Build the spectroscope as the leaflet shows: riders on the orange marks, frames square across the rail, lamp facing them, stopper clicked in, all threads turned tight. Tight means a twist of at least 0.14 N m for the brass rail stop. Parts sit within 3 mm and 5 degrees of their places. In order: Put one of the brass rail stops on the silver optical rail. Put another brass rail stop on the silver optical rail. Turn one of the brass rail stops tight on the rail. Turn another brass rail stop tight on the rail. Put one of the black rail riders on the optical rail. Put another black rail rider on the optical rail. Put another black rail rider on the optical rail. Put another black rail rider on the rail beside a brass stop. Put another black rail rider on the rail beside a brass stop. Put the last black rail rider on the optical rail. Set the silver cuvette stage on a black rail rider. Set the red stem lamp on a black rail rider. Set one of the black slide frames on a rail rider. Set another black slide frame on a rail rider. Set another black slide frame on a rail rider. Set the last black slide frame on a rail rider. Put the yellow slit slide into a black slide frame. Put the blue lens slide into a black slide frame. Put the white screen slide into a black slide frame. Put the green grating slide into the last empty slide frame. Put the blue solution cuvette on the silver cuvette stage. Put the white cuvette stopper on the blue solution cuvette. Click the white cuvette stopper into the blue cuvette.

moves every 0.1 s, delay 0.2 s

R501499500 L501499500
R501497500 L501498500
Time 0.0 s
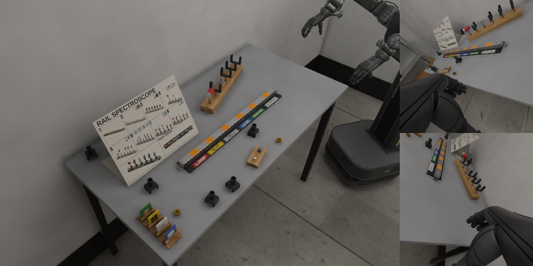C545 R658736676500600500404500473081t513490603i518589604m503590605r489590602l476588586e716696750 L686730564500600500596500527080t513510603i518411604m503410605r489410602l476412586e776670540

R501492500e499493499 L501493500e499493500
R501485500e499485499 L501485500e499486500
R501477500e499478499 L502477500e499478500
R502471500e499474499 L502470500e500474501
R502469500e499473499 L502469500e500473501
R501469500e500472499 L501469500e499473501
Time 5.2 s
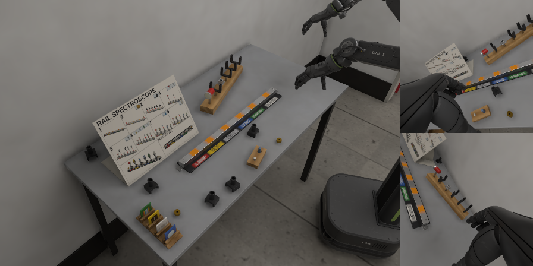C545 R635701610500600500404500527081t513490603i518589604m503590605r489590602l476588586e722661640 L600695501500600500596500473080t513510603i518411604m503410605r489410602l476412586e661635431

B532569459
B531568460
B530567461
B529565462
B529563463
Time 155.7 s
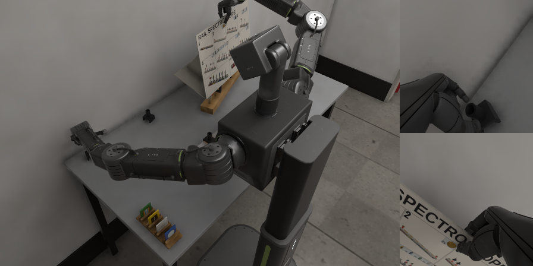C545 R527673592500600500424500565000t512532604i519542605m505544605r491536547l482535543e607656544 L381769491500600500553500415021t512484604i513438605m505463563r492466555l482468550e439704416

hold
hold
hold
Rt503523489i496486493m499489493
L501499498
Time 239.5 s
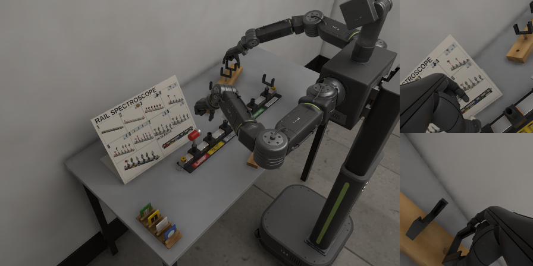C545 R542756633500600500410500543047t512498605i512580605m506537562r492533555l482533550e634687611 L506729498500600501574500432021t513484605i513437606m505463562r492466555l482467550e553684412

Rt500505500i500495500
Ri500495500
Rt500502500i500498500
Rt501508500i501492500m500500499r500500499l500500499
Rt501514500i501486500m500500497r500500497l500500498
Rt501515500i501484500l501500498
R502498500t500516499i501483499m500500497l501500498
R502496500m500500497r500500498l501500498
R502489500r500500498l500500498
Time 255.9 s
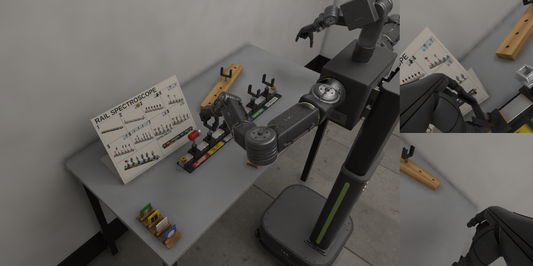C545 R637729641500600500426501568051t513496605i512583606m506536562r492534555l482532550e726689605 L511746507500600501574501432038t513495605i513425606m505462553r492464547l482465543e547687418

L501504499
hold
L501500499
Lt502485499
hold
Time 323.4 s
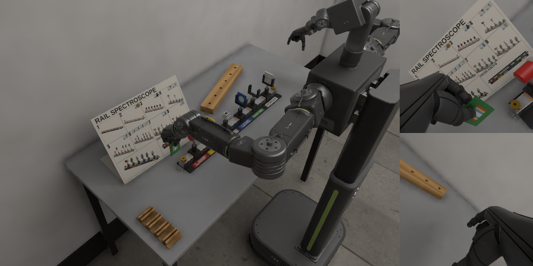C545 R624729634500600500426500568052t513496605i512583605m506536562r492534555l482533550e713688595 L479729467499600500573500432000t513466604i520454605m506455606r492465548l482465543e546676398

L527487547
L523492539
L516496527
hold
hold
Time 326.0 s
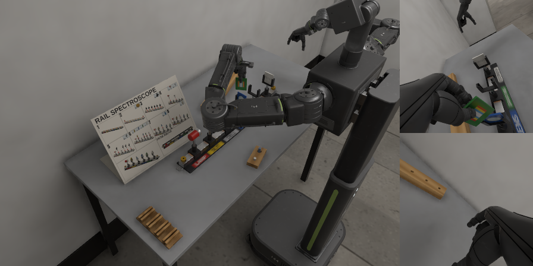C545 R625729634500600500426500568052t513496605i512583605m506536562r492534555l482533550e714688594 L549720551508599491458496409000t513466604i520454605m506455606r492465548l482465543e514694468

L533520533502520496500e512504544
L521522522501513498500
L510518509501506499500
hold
L500503499
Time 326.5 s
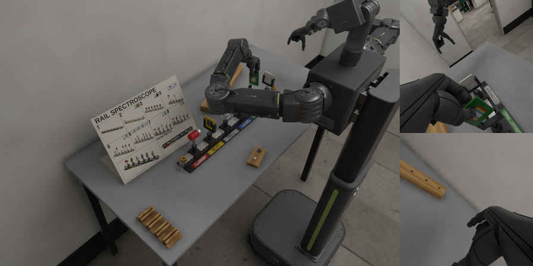C545 R625729634500600499426500568052t513496605i512583605m506536562r492534555l482533550e714688594 L564728567510599490432499426000t513466604i520454605m506455606r492465548l482465543e519696486

L499500499501500500500
hold
hold
hold
hold
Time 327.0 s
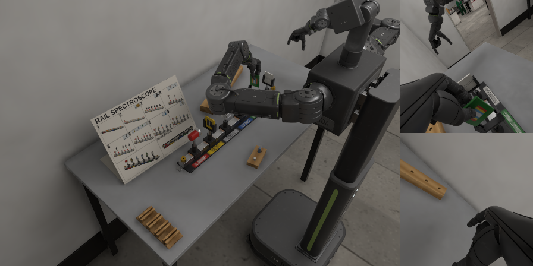C545 R625729634500600499426500568052t513496605i512583605m506536562r492534555l482533550e714688594 L564729567510599490432500427000t513466604i520454605m506455606r492465548l482465543e519697486

hold
L499499497
L499499496
hold
hold
hold
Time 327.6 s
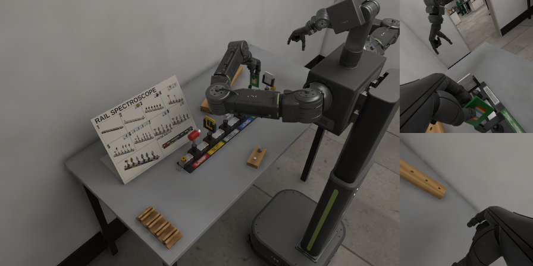C545 R625729634500600499426500568052t513496605i512583605m506536562r492534555l482533550e714688594 L564729567510599490432500427000t513466604i520454605m506455606r492465548l482465543e519697485

L501500499
L501502498503501497500
L501504498506503495500
L500506497507503494500i499507497m499510495r500499499l500499499
L500506498
L499505499
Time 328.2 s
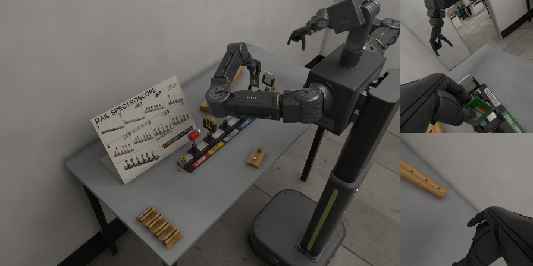C545 R625729634500600499426500568052t513496605i512583605m506536562r492534555l482533550e714688594 L564731567514599495430507429000t513466605i520454605m506455606r492465547l482465543e519700483

L499504500
L500504500501500501500
L500505499502500502500
L501504497503500503500
L502504496503500504500
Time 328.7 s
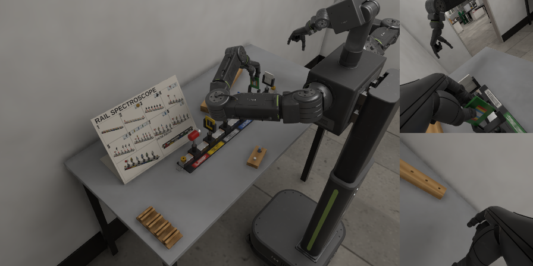C545 R625729634500600499426500568052t513496605i512583605m506536562r492534555l482533550e714688594 L564733567515599498430509429000t514466605i521454605m507455606r492464547l482464542e519702483

L503503496503500504500
L503503496503500504500
L503503496504500504500
L502504496504500503500
L502505496503500503500i498506498m497510494
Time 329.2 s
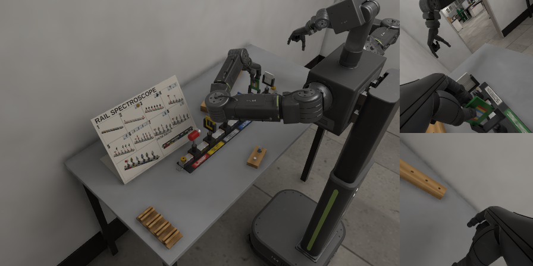C545 R625729634500600499426500568052t513496605i512583605m506536562r492534555l482533550e714688594 L565735566509600502429508430000t514466605i521454605m507455606r492464547l482464542e518702481

L501505497503500503500
L502505498
L501505498m499509496
L501506498
L500506498
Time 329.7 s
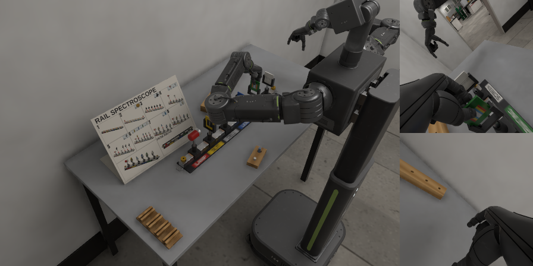C545 R625729634500600499426500568052t513496605i512583605m506536562r492534555l482533550e714688594 L565737566506600506429508430000t514466605i521454606m505455605r492464547l482464542e518703480

L500506498
L500506499
L500506499
L500506499
L500506498
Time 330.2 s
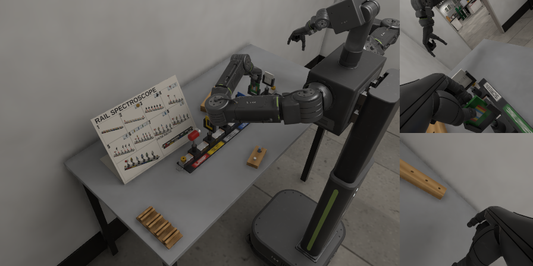C545 R625729634500600500426500568052t513496605i512583605m506536562r492534555l482533550e714688594 L565740566506600506429508430000t514466605i521454606m505455606r492464547l482464542e519705479

L500506498
hold
hold
hold
L500501499500503500500
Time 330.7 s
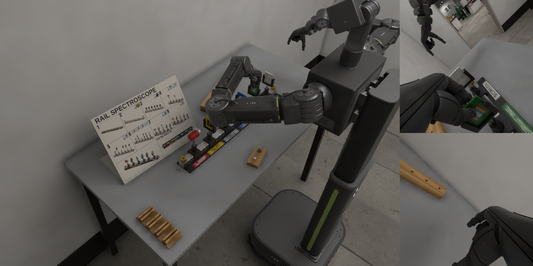C545 R625729634500600500426500568052t513496605i512583605m506536562r492534555l482533550e714688594 L565742566506600506429508430000t514466605i521454606m505455606r492464547l482464542e519706479

L500501499500506500500
hold
hold
hold
hold
Lt500492498i499504499m500504498
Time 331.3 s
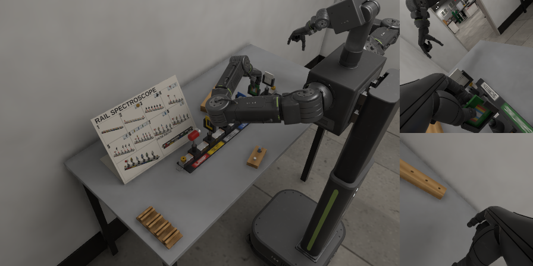C545 R625729634500600500426500568052t513496605i512583605m506536562r492534555l482533550e714688594 L565742566506600506425508434000t514466605i521454606m505456606r492464547l482464542e519706480

Lt499500500i500501500m500501500
Lt500501500i500499500m500499500
L500499498t500501500i500498500m500498500
L500489498t500501500i500497500m500497500
L499477497t500502500i500497500m500497500e496486501
L495468493500497500500t500507499i500493499m500492499r500501503l500501503
L488467486499492500500i499495499l500501502
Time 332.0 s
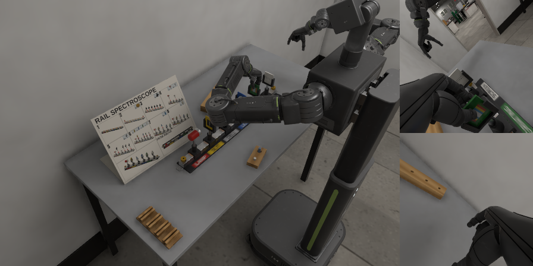C545 R625729634500600499426500568052t513496605i512583605m506536562r492534555l482533550e714688594 L565740566506600505425508434004t513469605i521451606m506453606r492464547l482464542e519704480

L475476472499483500500t499505500i499497500r500502506l500501504
L462487459498475500500t499502500r500500504l501502505
L452495449497469500500r500500502
L448497445497467499500r500500502
L446498444497465499500l500500501e504484423
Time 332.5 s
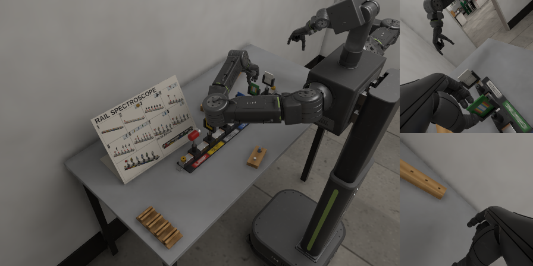C545 R625729634500600499426500568052t513496605i512583605m506536562r492534555l482533550e714688594 L556730556505600505441507420017t513475605i520446606m506445605r492466553l482467548e515698463

L447499444497465500500l500500501
L447499443497465500500r500500502
L447499443497465500500
L446499443497465500500
L446499443497465501500
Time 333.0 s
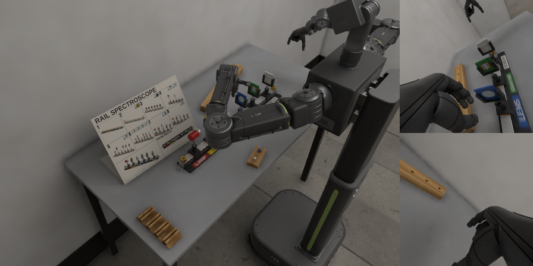C545 R625729634500600499426500568052t513496605i512583605m506536562r492534555l482533550e714688594 L533730533503600504488504401017t513475604i520446606m506445605r492466555l482467550e519691432

L446498443497465501500
L446499443497464501500
L446499444498464501500
L446499444498465501500
L450498448498467502500
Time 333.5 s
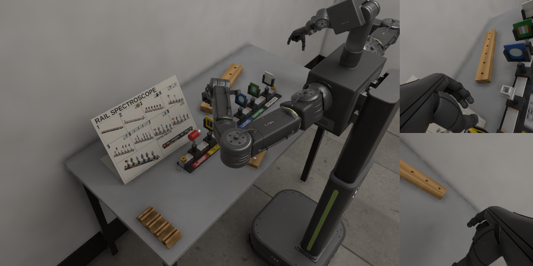C545 R625729634500600500426500568052t513496605i512583605m506536562r492534555l482533550e714688594 L510729509502600501539501408017t513475604i520446606m506445605r492466556l482467550e531685411

L457499454498472502500
L472499470499481501500
L486500484
hold
hold
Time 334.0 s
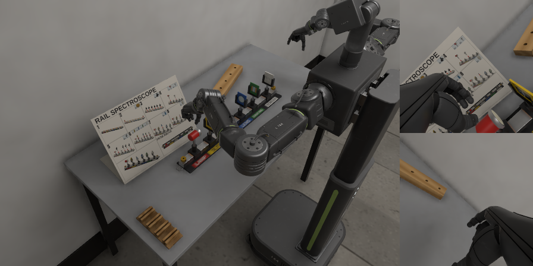C545 R625728634500600500426500568052t513496605i512583605m506536562r492534555l482533550e714688595 L492729491500600500572500430017t513475604i520446606m506445605r492466556l482467550e538682404

hold
hold
hold
L501499500
L501500501
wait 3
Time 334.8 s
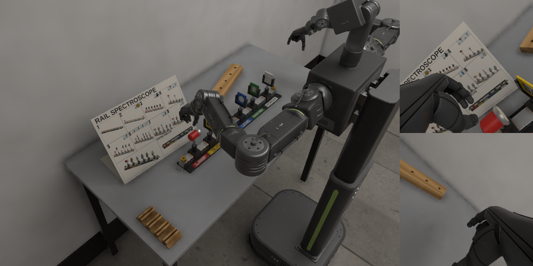C545 R625729634500600500426500568052t513496605i512583605m506536562r492534555l482533550e714688594 L492729490500600500573500431017t513475604i520446606m506445605r492466556l482467550e538682404

L501499499
B495496500
B487489500
B477480500
B469473500
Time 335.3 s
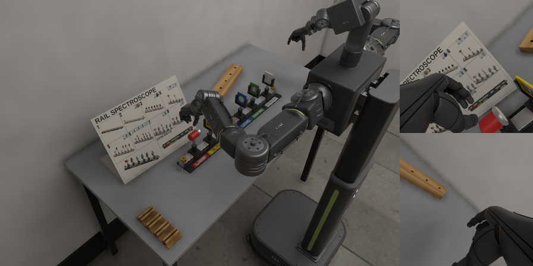C545 R626729633500600500426501568052t513496605i512583605m506536562r492534555l482533550e717688594 L493730490501600500573499431017t513475604i520446606m506445605r492466556l482467550e541682404

B461467500
B455462500
B451458500
B449456501
B449456501
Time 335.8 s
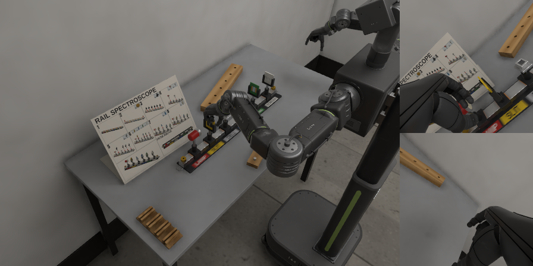C545 R655728632500600500426500568052t513496605i512583605m506536562r492534555l482533550e744688593 L522729489500600500573500431017t513475604i520446606m506445605r492466556l482467550e568682403

B451458500
B455461500
B460465500
B467471501
B475479500
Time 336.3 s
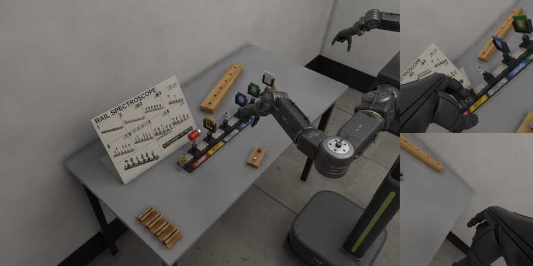C545 R687729631499600500426500568052t513496605i512583605m506536562r492534555l482533550e776688592 L555729488500600500573500432017t513475604i520446606m506445605r492466556l482467550e600682402

B484487500
hold
hold
hold
hold
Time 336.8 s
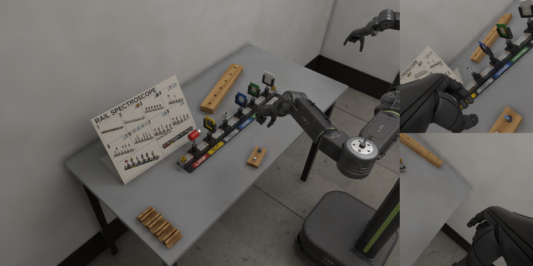C545 R697728631500600500426500567052t513496605i512583605m506536562r492534555l482533550e785688592 L564729487500600500573500432017t513475604i520446606m506445605r492466556l482467550e610682401

hold
hold
hold
hold
hold
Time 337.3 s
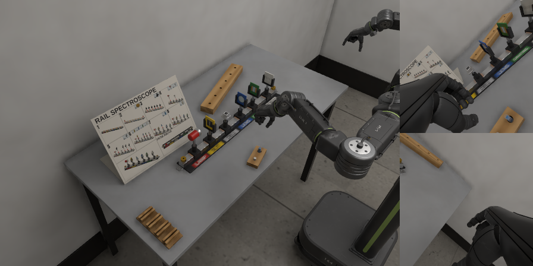C545 R696728631500600500426500567052t513496605i512583605m506536562r492534555l482533550e785688592 L564729487500600500573500432017t513475604i520446606m506445605r492466556l482467550e610682401

Lt500502500i500498500m500501500
Lt500510502i499489502m499508495
Lt500522502i497476502m499518479
Lt500529500i497471499m499517465
Lt500526497i494477496m501507468
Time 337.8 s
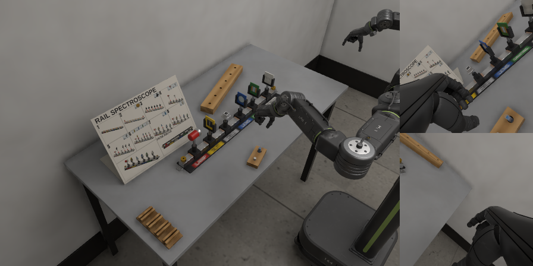C545 R696729631500600500426500567052t513496605i512583605m506536562r492534555l482533550e785688592 L564729487500600500573500432028t512485606i519434608m504455598r492466556l482467550e610682401

Lm501502481
Lt500507498
Lm500500496
Lt500498501i499501500
L503499505500492500500t500490501i499506501
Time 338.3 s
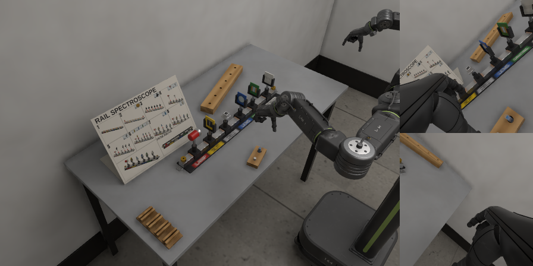C545 R696729631500600500426500567052t513496605i512583605m506536562r492534555l482533550e785688592 L564729487500600500573500432060t512510603i513411604m505464564r492466556l482467550e610682401

L505500513500481500500t500488501i500511501
L506508517500477500500t500489500i500511500
L505520514500481501500t500493500
L503531508500489501500t500496499i500508499
L502538503t500496499i500511500
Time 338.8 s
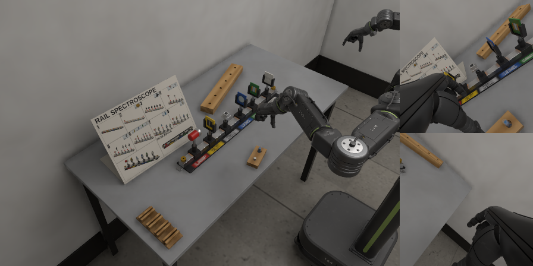C545 R696729631500600500426500567052t513496605i512583605m506536562r492534555l482533550e785688592 L565732492500600500586499449039t513496606i513426605m505463563r492466556l482467550e605684406

L501540500t500491499i500512500
L501541499t500490500i500511500
L501541499t500490500i500505500
L501541499t500497500i500501500
L501540499t500496499i500506499m500500499r500500499
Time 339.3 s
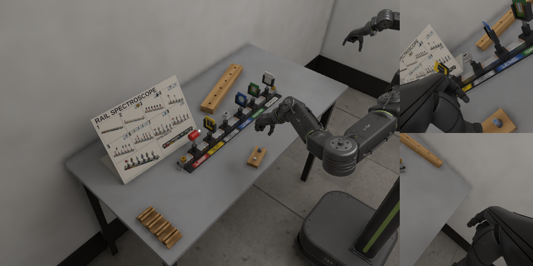C545 R696728631500600500426500567052t513496605i512583605m506536562r492534555l482533550e785688592 L565748493500600500588500452021t513486605i513441605m505463563r492466556l482467550e603688409

L501538499t500499500i500502500r499500500
L501529499t500496500
L501516499t500498500m500500501
Lt500494499i500506499m500500499
Lt500498500i499500500m500500501
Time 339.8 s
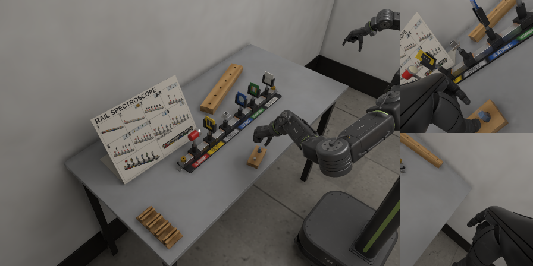C545 R696729631500600500426500567052t513496605i512583605m506536562r492534555l482533550e785688592 L565763493500600500588500452016t513482604i513442605m505463562r491466555l482467550e601692411

Lt500496499i500504499m500499500
Lt500500501i500497500m500500501
hold
L500500499
L500505499
L501512500
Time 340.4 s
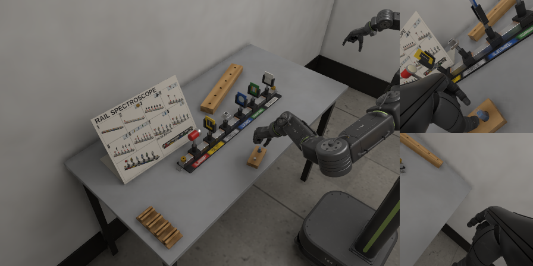C545 R696729631500600500426500567052t513496605i512583605m506536562r492534555l482533550e785688592 L566763493500600500588500452013t513479605i513443605m505463563r491466555l482467550e601693411

L501518500
L501521500
L501518499
hold
hold
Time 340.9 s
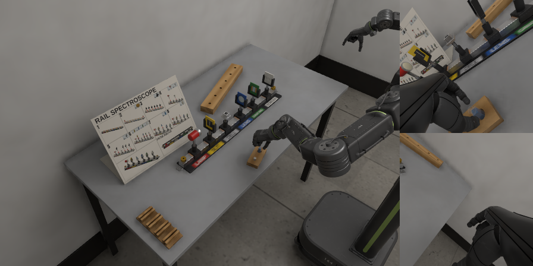C545 R696729631500600500426500567052t513496605i512583605m506536562r492534555l482533550e785688592 L566769493500600500588500452013t513479605i513443605m505463563r491466555l482467550e600695413

hold
Lt500498499i500499500
Lt500493499i500503500
Lt500494500
Li500504500
Lt500497500i500504500
